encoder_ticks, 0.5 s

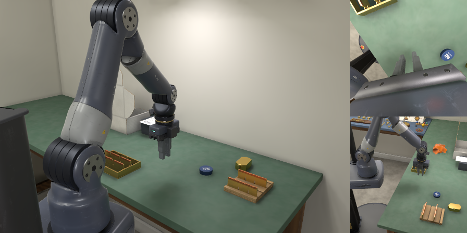R joints 11 33 99 1 48 -80, 457 -73 925, 1 1 -100, 94 -35 0, 20. Torso joints 516. Base. Camera -490 -441 1412, 89 31 -32, 33 -94 0
2170,2418,3175,2054,2596,1133,20,516,0,0,2048

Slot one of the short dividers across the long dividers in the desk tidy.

2348,2463,3095,2050,2631,958,21,516,0,0,2048
